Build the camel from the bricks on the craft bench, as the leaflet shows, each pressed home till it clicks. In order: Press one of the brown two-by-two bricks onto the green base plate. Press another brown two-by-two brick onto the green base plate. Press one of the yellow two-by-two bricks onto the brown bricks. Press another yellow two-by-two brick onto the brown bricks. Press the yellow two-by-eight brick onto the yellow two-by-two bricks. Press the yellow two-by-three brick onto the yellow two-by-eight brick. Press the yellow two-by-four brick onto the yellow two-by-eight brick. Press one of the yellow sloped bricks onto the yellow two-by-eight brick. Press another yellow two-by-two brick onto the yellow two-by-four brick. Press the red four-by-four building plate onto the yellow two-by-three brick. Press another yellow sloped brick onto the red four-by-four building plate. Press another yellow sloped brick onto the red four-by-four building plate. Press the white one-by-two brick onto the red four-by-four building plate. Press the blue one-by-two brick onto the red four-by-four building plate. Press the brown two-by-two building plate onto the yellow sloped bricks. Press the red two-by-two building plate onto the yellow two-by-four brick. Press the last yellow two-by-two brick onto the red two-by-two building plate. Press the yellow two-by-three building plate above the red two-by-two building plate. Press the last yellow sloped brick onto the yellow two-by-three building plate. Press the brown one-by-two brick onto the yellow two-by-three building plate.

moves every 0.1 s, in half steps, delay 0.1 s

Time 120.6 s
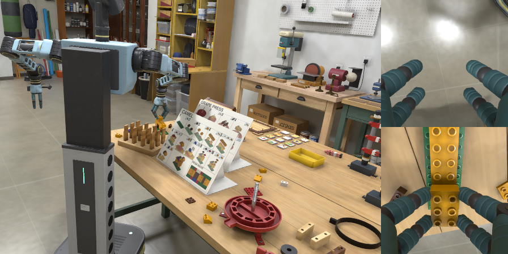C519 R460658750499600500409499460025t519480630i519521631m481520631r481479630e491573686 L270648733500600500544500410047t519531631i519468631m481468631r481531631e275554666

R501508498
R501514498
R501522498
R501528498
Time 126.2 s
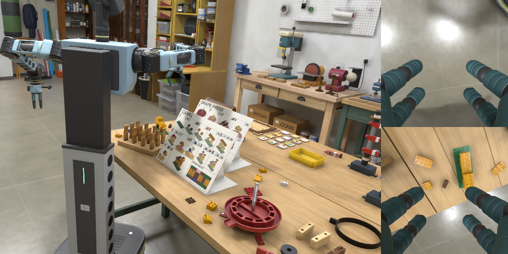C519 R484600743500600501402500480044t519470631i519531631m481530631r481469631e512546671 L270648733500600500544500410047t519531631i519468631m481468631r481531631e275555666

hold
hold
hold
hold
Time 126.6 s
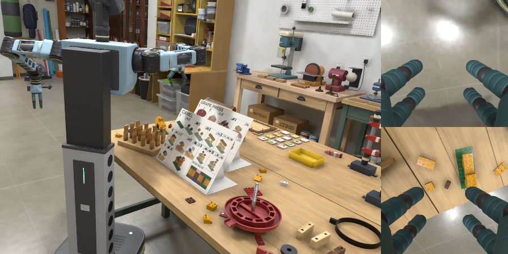C519 R485601743500600501402500480044t519470631i519531631m481530631r481469631e512547670 L270648733500600500544500410047t519531631i519468631m481468631r481531631e275555666

B499499497
B495497489
B489495478
R504498493500500500500 B482492465
B477489454
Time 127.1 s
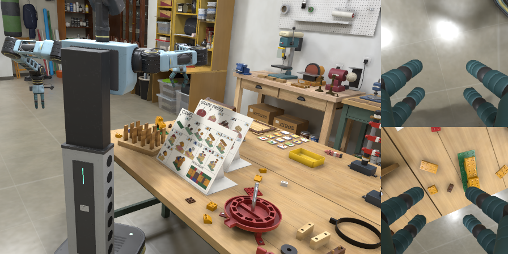C519 R490601738500600500401500484044t519470631i519531631m481530631r481469631e515547664 L274649735500600500541500409047t519531631i519468631m481468631r481531631e277554668

B472487445
B468486437
B465485430
B463484425
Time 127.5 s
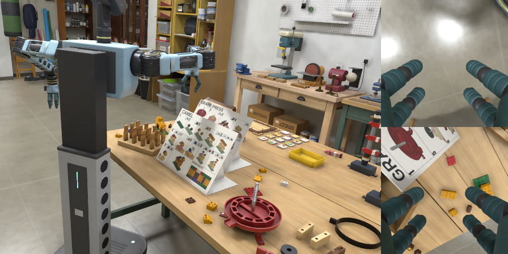C519 R510601709500600501400500500044t519470631i519531631m481530631r481469631e522547632 L296648740500600500526500404047t519531631i519468631m481468631r481531631e288554673

B461483422
B461483422
B462483423
B463484427
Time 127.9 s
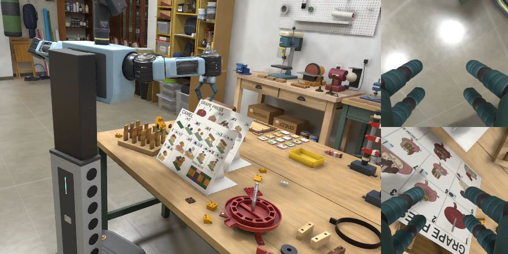C519 R529601663500600501403500522044t519470631i519531631m481530631r481469631e524547586 L329648742500600500504500400047t519531631i519468631m481468631r481531631e306554680

B466485432
B469487439
B474488447
B479490457
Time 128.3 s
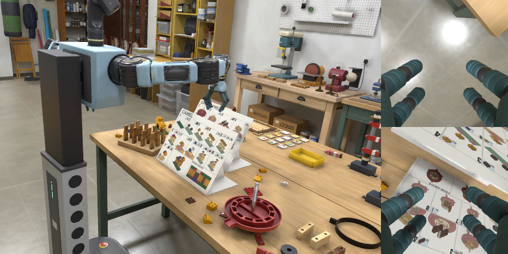C519 R538601618500600501409500542044t519470631i519531631m481530631r481469631e517547544 L358648737500600500483500401047t519531631i519468631m481468631r481531631e322555681

B484493468
B490496480
B496498491
B501501492
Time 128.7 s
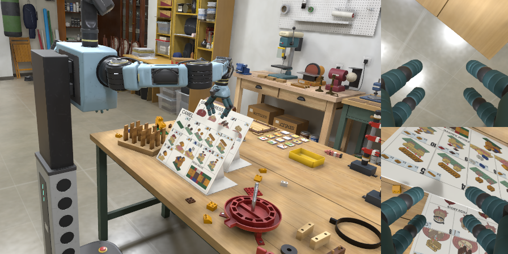C519 R538601596500600501414500551044t519470631i519531631m481530631r481469631e510547525 L371648733500600500473500404047t519531631i519468631m481468631r481531631e330555681

B504506484
B507510472
B509514461
R498498499 B511517450
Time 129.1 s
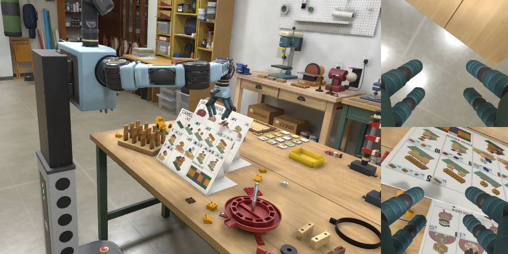C519 R539601592500600500417500555044t519470631i519531631m481530631r481469631e507547522 L379648737500600500468500405047t519531631i519468631m481468631r481531631e336555686

B514520441
B516523434
B517525428
B518525424
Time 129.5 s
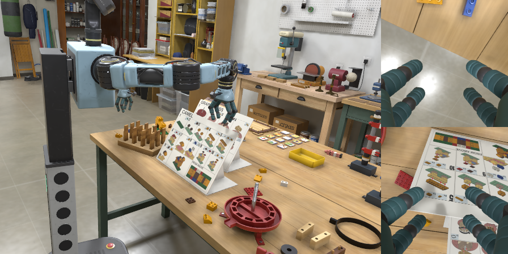C519 R541601577500600501427500568044t519470631i519531631m481530631r481469631e498547513 L408648746500600500453500412047t519531631i519468631m481468631r481531631e357555704

B519526422
B519526421
B518526422
B517525426
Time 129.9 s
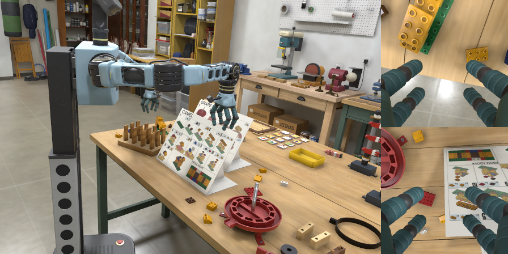C519 R540601556500600500445500583044t519470631i519531631m481530631r481469631e483547504 L449648752500600500434500425047t519531631i519468631m481468631r481531631e389555722

B516523432
B515520439
B512518447
B510515457
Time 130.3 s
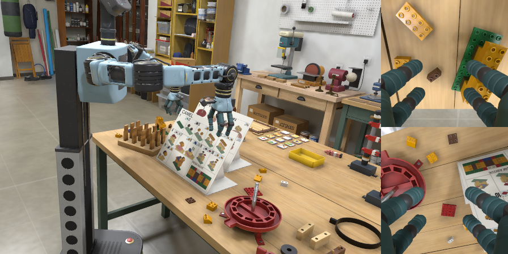C519 R534601538501600500463500593044t519470631i519531631m481530631r481469631e468547498 L486648749500600500420500440047t519531631i519468631m481468631r481531631e422555732

B507511468
B505507479
hold
hold
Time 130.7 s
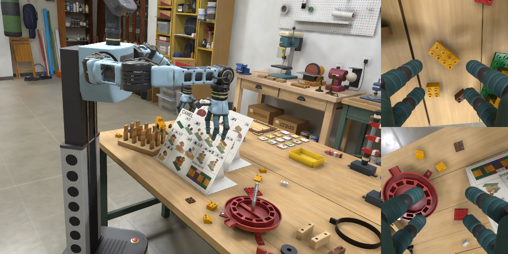C519 R530601530500600500473500596044t519470631i519531631m481530631r481469631e460547497 L504648744500600500414500449047t519531631i519468631m481468631r481531631e438554734

hold
hold
hold
hold
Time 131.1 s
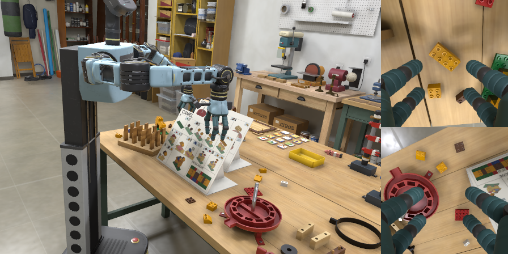C519 R530601529501600500473500596044t519470631i519531631m481530631r481469631e460547497 L504648743500600500414500449047t519531631i519468631m481468631r481531631e438555734

R497492497 L498508500500490500500
R495488489 L496520501500480500500
R492502475 L493534504500458500500
R489528462501502498500 L491546504500438500500
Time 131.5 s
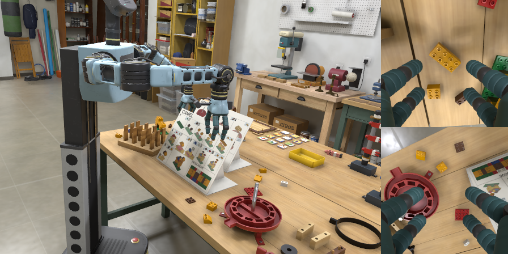C519 R530600529500600500473500596044t519470631i519531631m481530631r481469631e460547497 L504649744500600500416500446047t519531631i519468631m481468631r481531631e439555734

R486566452501506496500 L491556506502420500500
R485594446501510494500 L491558506502408500500
R485618444502514491500 L491558506502410500500
R483632445502516491500e470540478 L491556506500418500500
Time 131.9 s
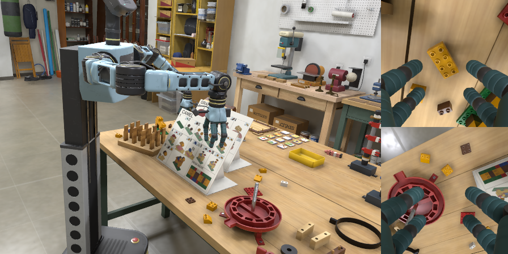C519 R529608523502600501476500597044t519470631i519531631m481530631r481469631e456550494 L503658745500600500443500418047t519531631i519468631m481468631r481531631e442558733

R483640446502518489500 L493548506500436500500
R483642446501518487500 L493540506502454500500
R484640450501518487500 L497538503501474498500
R483638453502516489500 L496542501
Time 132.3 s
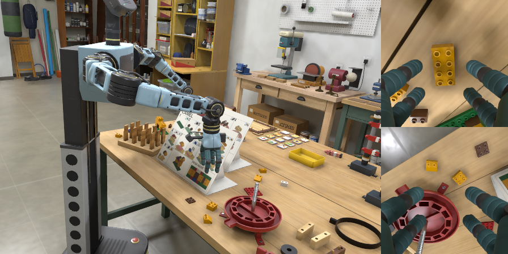C519 R527630514507600501485500599044t519470631i519531631m481530631r481469631e452557491 L502666746499600500480499402047t519531631i519468631m481468631r481531631e446562732

R486630460500514492500 L498542499
R489618470500510492500 L498536499500498500500
R493596481 L498528499
R495574489e514526515 L498520500
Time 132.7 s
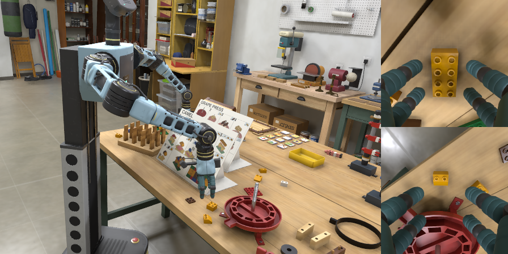C519 R525651507512599501493500600044t519470631i519531631m481530631r481469631e450565491 L502673746500600500485500401047t519531631i519468631m481468631r481531631e449565730

R497544495
R495522497
hold
hold
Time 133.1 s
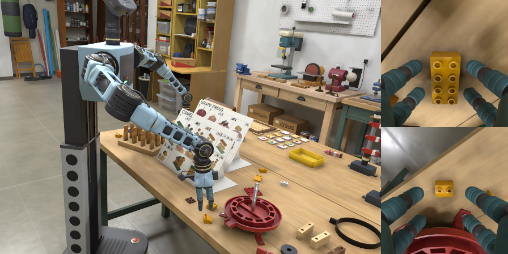C519 R525661506514599501494500600044t519470631i519531631m481530631r481469631e452568492 L502676746500600500485500401047t519531631i519468631m481468631r481531631e450567730

R498500500
hold
R508510500 Lt500488500i500512500m500512500r500488500
R525530502
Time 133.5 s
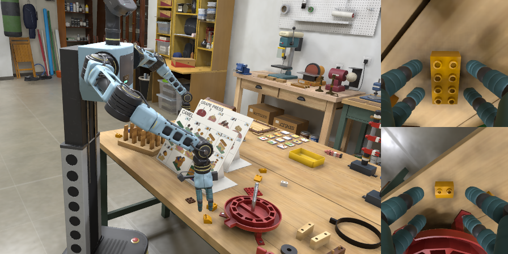C519 R525661506514599501494500600044t519470631i519531631m481530631r481469631e452568492 L502676746500600500485500401047t519531631i519468631m481469631r481531631e450567730

R536548504 Lt500497500i500503500m500503500r500498500
R538556503 Lt500492498i500514496m500514496r500486496
R529554501 Lt500483493i500527489m500526489r500474489
R516546500 Lt500474489i500538480m500537480r500462480
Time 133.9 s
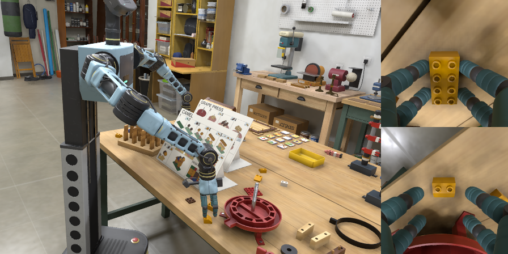C519 R530668507513599501494500600044t519470631i519531631m481530631r481469631e457573498 L502676746500600500485500401027t519522631i519478631m481478631r481522631e450567730

R508536498 L498494499t500475489i500537480m500537480r500463480
R504526499 L498488499t500477490i500536481m500536481r500464481
R500516500 L493472498500504500500i500535481m500535481r500465481
R500508500 L486452495500508500500t500478490i500534482m500534482r500466482
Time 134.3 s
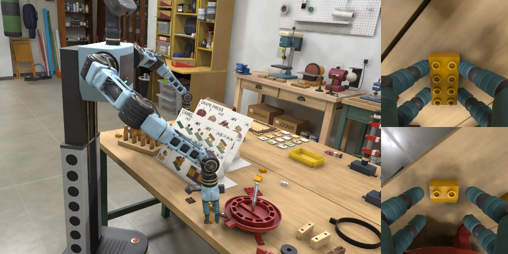C519 R532674507514599501494500600044t519470631i519531631m481530631r481469631e460577503 L502675746500600500485500401025t519520630i519479631m481479630r481520631e450567730

L469432491500528500500t500478491m500534483
L443420487500554500500
L422418484500580500500
L413422480500594500500t500479491i500534483r500467483
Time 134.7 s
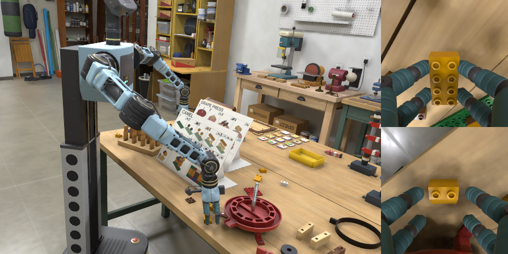C519 R532675507514599501494500600044t519470631i519531631m481530631r481469631e460578504 L497665745500600500468500405025t519520630i519479631m481479630r481520631e443560733

L409426479498602500500e407434506
L404430476498604500500m500533483e407436498
L402444476498594500500
L404464478498574500500
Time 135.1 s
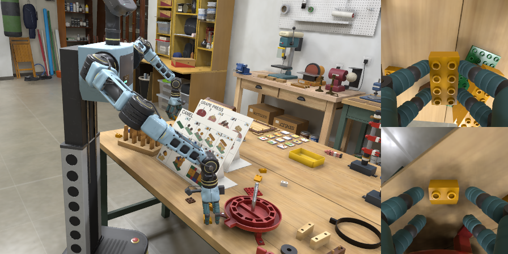C519 R532675507514599501494500600044t519470631i519531631m481530631r481469631e460578504 L483653742501600501423501436025t519520630i519479631m481479630r481521631e428548734

L419486480498550500500
L445504486499528502500
L469512491
L487510497
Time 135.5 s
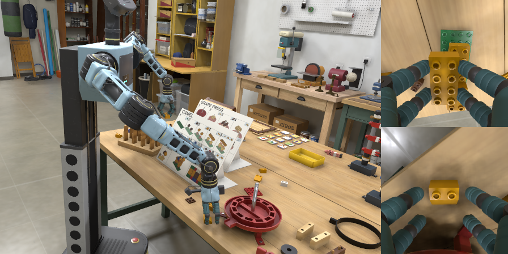C519 R532675507514599501494500600044t519470631i519531631m481530631r481469631e461578504 L471651739501600500408501460025t519520630i519479631m481479630r481521631e418540733

hold
hold
L496500499
hold
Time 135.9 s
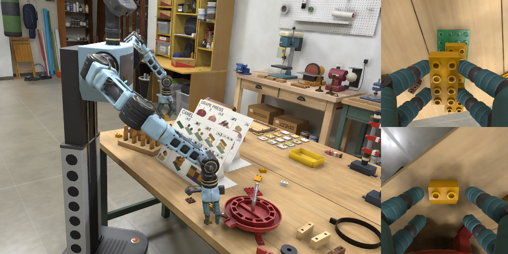C519 R532675507514599501494500600044t519470631i519531631m481530631r481469631e461578504 L470652739500600500408500461025t519520630i519479631m481479630r481520631e418540733

L495500497
L482502492500502498500
L470504487
L471510489
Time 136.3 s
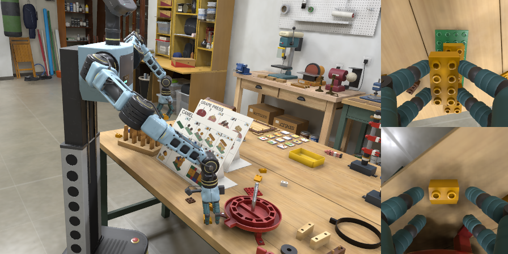C519 R532675507514599501494500600044t519470631i519531631m481530631r481469631e461578504 L469652739500600500408500461025t519520630i519479631m481479630r481520631e418540732

L482516492500502500500
L491522496
L498524499
L498522500
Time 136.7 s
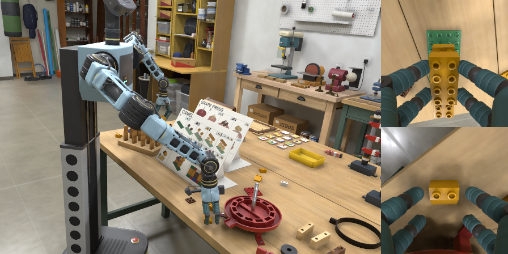C519 R532675507514599501494500600044t519470631i519531631m481530631r481469631e461578504 L466655737500600500407500462025t519520630i519479631m481479630r481520631e418540732

L498520500
L496516501
L496512501
L498508500
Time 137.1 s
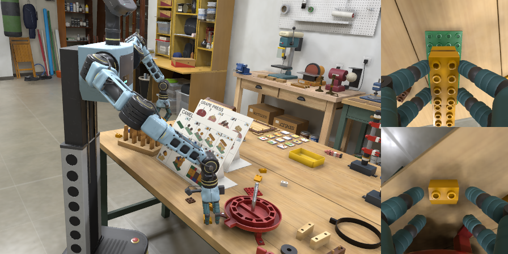C519 R532675507514599501494500600044t519470631i519531631m481530631r481469631e461578504 L466658738500600500407500462025t519520630i519479631m481479630r481520631e420542733

L498506500
L500508498
L498512499
L498520499
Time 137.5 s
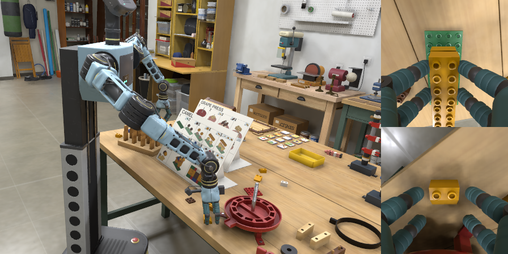C519 R532675506514599501494500600044t519470631i519531631m481530631r481469631e461578504 L466659738500600500407500462025t519520630i519479631m481479630r481521631e421542733

L498528500500500500500
L498528500i500534482m500534482r500466482
Lt500478491i500535482r500465482
Lt500477490i500536481m500536481r500464481
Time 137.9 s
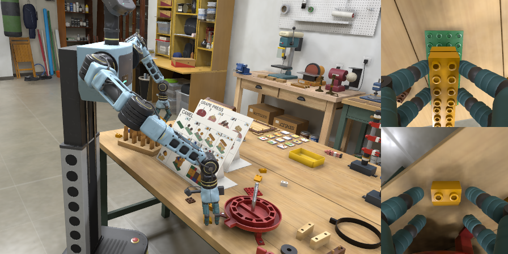C519 R532675506514599501494500600044t519470631i519531631m481530631r481469631e461578504 L466659738501600501407501462025t519520630i519479630m481479630r481520630e422542733

Li500537480m500537480r500463480
Lt500476489r500463479
Li500537479
L498518500m500537479
L498496499500500500500
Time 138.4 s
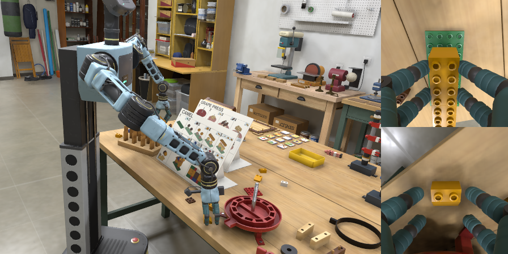C519 R532675506514599501494500600044t519470631i519531631m481530631r481469631e461578504 L466660738501600501407501462024t519520629i519479630m481479630r481520630e422543733

L498486499t500475489i500538478m500538478r500462478
L498478499
L498474499501500498500
hold
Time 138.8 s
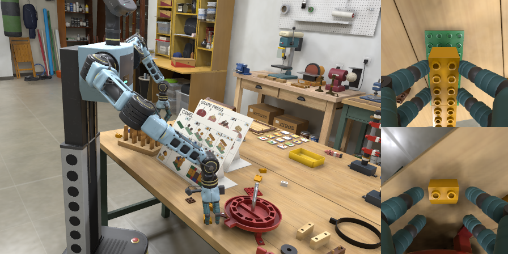C519 R532675507514599501494500600044t519470631i519531631m481530631r481469631e461578504 L466659738500600501408501462025t519520630i519479630m481479630r481520630e421542733

hold
hold
hold
hold
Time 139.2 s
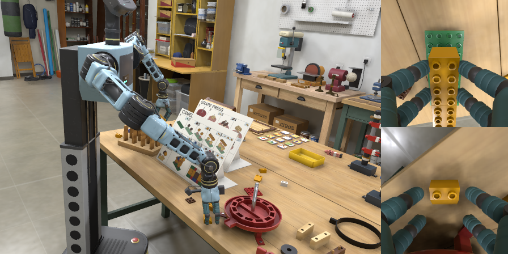C519 R532675506514599501494500600044t519470631i519531631m481530631r481469631e461578504 L466657737501600501408502462025t519520630i519479630m481479630r481520630e419540733

hold
L493492498
L489486496498500500500
L484478494t500476489i500538479m500537479r500463479
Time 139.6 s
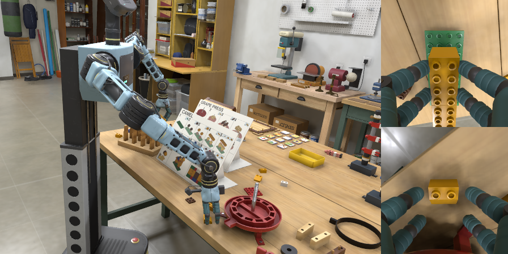C519 R532675507514599501494500600044t519470631i519531631m481530631r481469631e461578504 L466657738501600501408502462025t519520630i519479630m481479630r481520630e419540733

L480474493499500502500
L480476493499498502500e478490493
L484480494
L489486496
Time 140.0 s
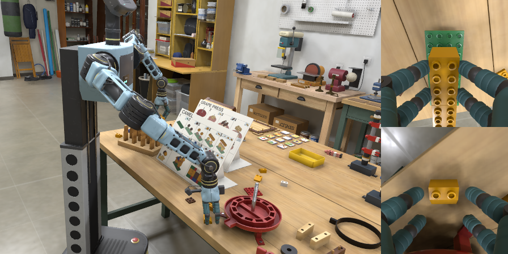C519 R532675507514599501494500600044t519470631i519531631m481530631r481469631e461578504 L463653737500600500408501462025t519520630i519479630m481479630r481520630e416538732

hold
hold
L498498499
hold
hold
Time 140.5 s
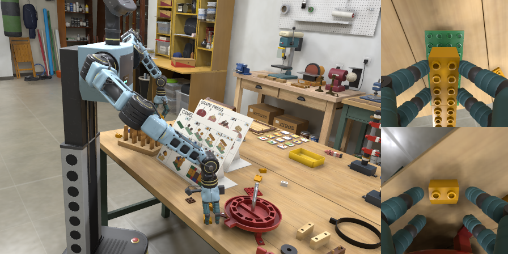C519 R532675507514599501494500600044t519470631i519531631m481530631r481469631e461578504 L462652736500600500408500461025t519520630i519479630m481479630r481520630e414537731

L506508501
L514518505502502500500
L520526507
L521528509
L516526506
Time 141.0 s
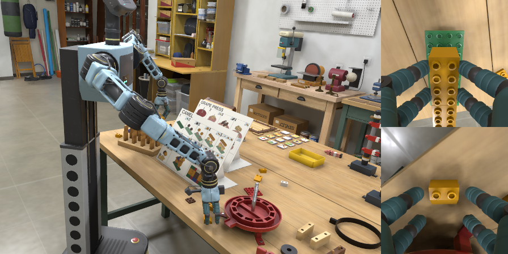C519 R532675507514599501494500600044t519470631i519531631m481530631r481469631e461578504 L464654737500600500408500462025t519520630i519479630m481479630r481520630e417539732

L507524502
L500518500
L498514499
L498512499
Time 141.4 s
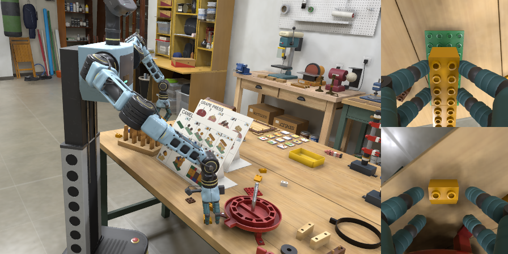C519 R532675507514599501494500600044t519470631i519531631m481530631r481469631e461578504 L466658738500600500407500462025t519520630i519479630m481479630r481520630e420542733

L498510499
hold
L498502500
hold
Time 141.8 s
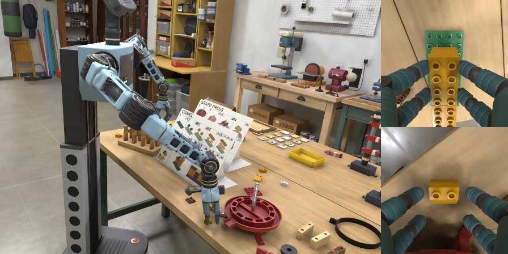C519 R532675507514599501494500600044t519470631i519531631m481530631r481469631e461578504 L466660738500600501407501462025t519520630i519479630m481479630r481520630e421543733

hold
Rt500506501i500494500m500495501r500506500 Lt500481493i500530486m500530486r500470486
Rt500512501i500488500m500489501r500512500 L498500500t500493498i500511497m500511497r500489497
Rt500512500i500487500m500488500r500512500 Lt500501500i500499500m500499500r500501500
Rt500502499i500497499m500497499r500503499 L498496500t500503500i500497500m500497500r500503500
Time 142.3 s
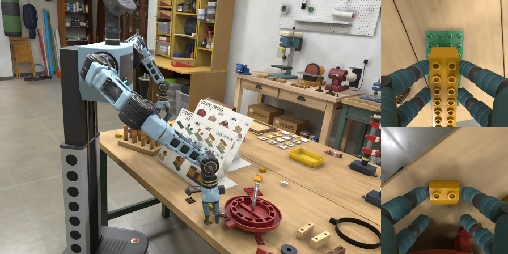C519 R532675507514599501494500600030t519477632i519524631m481524631r481476631e461578504 L466660738500600501407500462026t519521630i519478631m481479631r481521631e421543733

Rt500509496i500486495m500487495r500513495 L498490500t500505500i500495500m500495500r500505500
Rt500520491i500470486m500473487r500527487 L498482500t500509501i500491500m500491500r500509500
R498492499t500529486i500458475m500462477r500538477 L500472502500502500500t500508501r500509500
R498482499m500471481r500529481 L505462505i500495500m500495500r500506500
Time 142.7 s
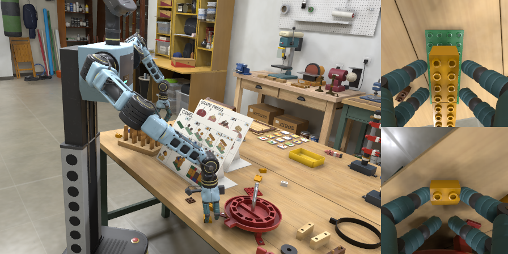C519 R532675507514599501494500600025t519480630i519522631m481506625r481494625e461578504 L466659738500600501407500462040t519528630i519472631m481472631r481527631e421542733

R495454505t499528487i500457474m500477485r500523485 L514458515500506500500
R494426516500498500500 L524458525500510500500
R484396543500494502500e482436457 L536460537500516500500
R472376571501486504500 L547464549500522498500
